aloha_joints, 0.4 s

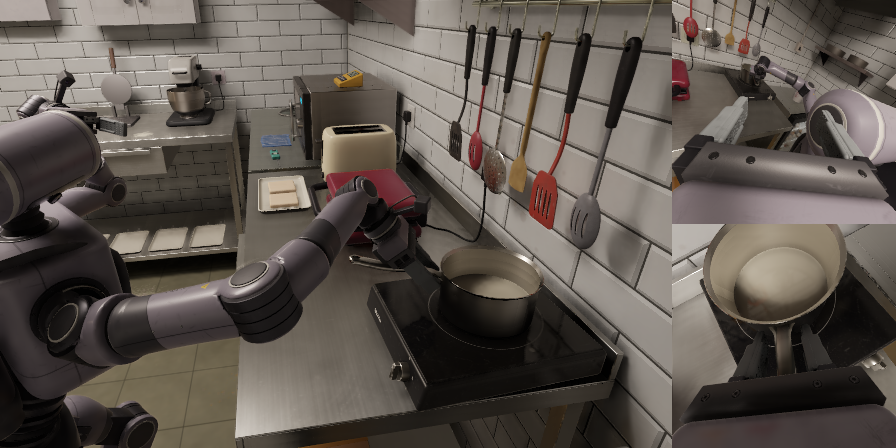R joints 128 58 -121 81 -113 85 76, 542 -542 132, 35 -57 -74, -85 -53 1, 45. L joints 83 23 -5 131 -84 82 47, 249 79 374, 23 -97 -7, -94 -24 24, 94. Torso joints 276. Camera -76 -870 587, 66 60 -45, 67 -74 -2
[1.448, 0.405, -0.082, 2.291, -1.473, 1.433, 0.827, 1.00, 2.236, 1.019, -2.114, 1.420, -1.969, 1.484, 1.328, 0.48, 0.276]

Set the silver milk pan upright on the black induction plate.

[1.447, 0.405, -0.081, 2.291, -1.473, 1.433, 0.827, 1.00, 2.239, 1.022, -2.114, 1.425, -1.972, 1.487, 1.329, 0.73, 0.276]
